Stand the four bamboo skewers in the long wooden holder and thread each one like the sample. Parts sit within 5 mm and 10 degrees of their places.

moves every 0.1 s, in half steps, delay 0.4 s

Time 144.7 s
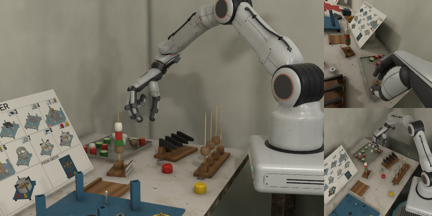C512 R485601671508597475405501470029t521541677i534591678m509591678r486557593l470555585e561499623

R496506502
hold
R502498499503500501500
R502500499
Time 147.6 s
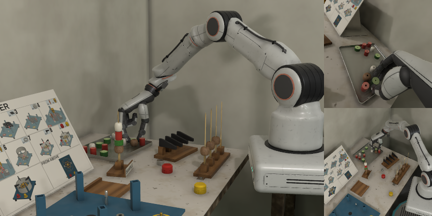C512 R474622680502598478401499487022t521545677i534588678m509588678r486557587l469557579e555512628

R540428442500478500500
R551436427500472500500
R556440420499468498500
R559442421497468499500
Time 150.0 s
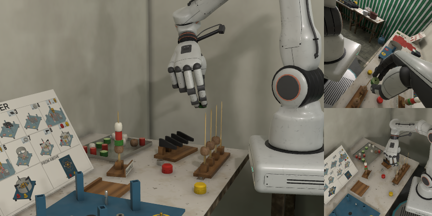C512 R535569597519598495478500402022t522545677i534588678m509588678r486558586l470557578e591463569

R498506501
R497514504
R499518503
R500514500
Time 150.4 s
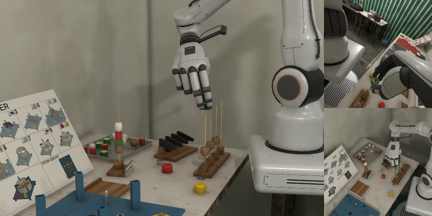C512 R537569594520598495482499402022t522545677i534588678m509588678r486558586l470557578e593463568

hold
hold
R500500500
hold
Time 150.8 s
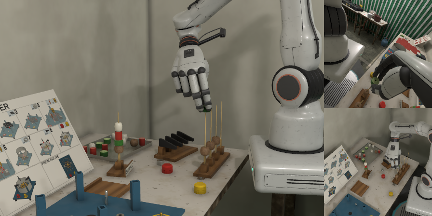C512 R536572594520598495482499402022t522545677i534588678m509587678r486558586l470557578e591463569

R500504500
R502522499
R502548499
R503572501
R501584502
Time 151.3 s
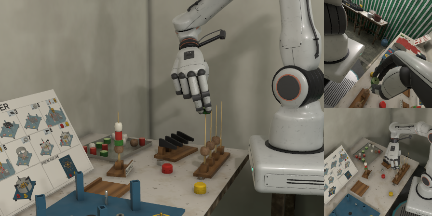C512 R536573594520598495482499402022t522545677i534588678m509587678r486558586l470557578e591463570

R500582500
R502572499
R502550499
R502532499t500504499i499498499
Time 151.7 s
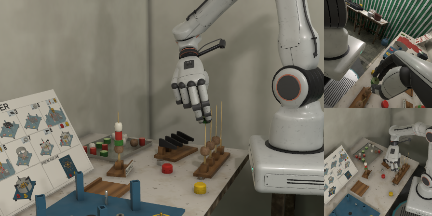C512 R536582594520598495482498402022t522545677i534588678m509587678r486558586l470557578e587464574

R500514500t500501500i500499500m500499500
R500502500t500499500i500501500m500501500
Rt500499500i500501500m500502500
Rt500498500i500502500m500502500
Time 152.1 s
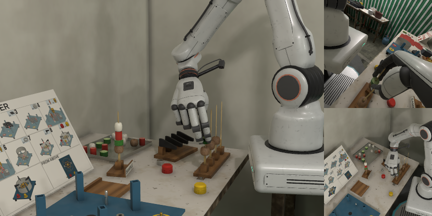C512 R537598594521598494482498402022t522545677i534588678m509587678r486558586l470557578e579467581

Rt500498500i500503500m500503500
Rt500497500
Rt500498500r500500503l500499502
Rl501498504
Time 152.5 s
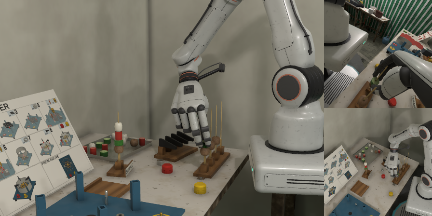C512 R536600594520598495482499402025t522543677i534589678m509589678r486558586l470557578e578467581

Rt500501500l500499505
Rr500500503l501499503
Rr500500503l500500503
Rr500500503
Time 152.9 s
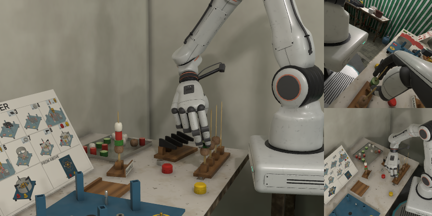C512 R536600594520598495482499402030t521540677i534592678m509591678r486558586l470557578e578467581

Ri499499500r500500503
Rr500499502
R502494499
R500472500
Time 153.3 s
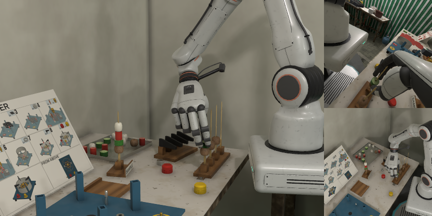C512 R536600594520598495482499402029t521541677i534592678m509591678r486558591l470555583e578467581

R500444500
R500416500
R500398500
R496398502499506498500
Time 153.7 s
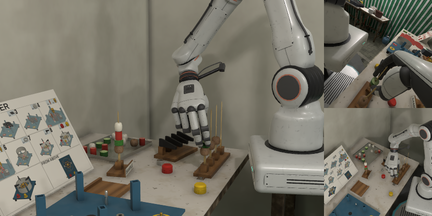C512 R537599594520598495482499402029t521541677i533591678m509591678r486557594l469556584e579467581

R494412505499514498500
R488440513496524497500
R484466517496534497500
R482482522496538497500
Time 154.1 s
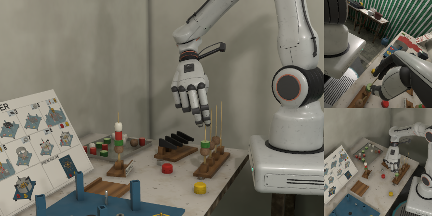C512 R536580594519598496482499402029t521541677i533591678m509591678r486557594l469556584e587464573

R480488523495538498500
R478490527496540500500
R475494530498540501500
R471498535498538501500
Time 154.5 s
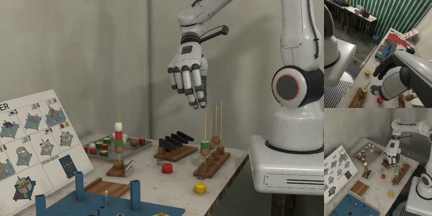C512 R533569597518598490462498407029t521541677i533591678m509591678r486557594l469556584e592463569

R463502539498538501500
R456510547499538503500
R450518552499538503500
R445526555501538502500
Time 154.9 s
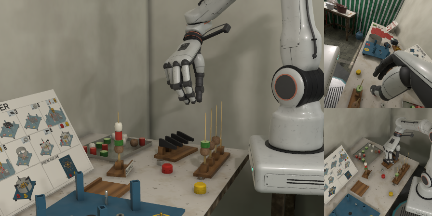C512 R528567603515597482437495423029t521541677i533591678m509591678r486557594l469556584e593463570

R443530556502538504500
R444532557502538504500
R445534559500538504500
R449536559500540504500
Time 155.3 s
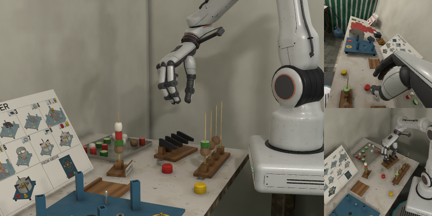C512 R517570613508597476417493444029t521541677i533591678m509591678r486557594l469556584e590464576

R454538559502540504500
R455536558501540502500
R456536556501538502500
R460534554501538502500
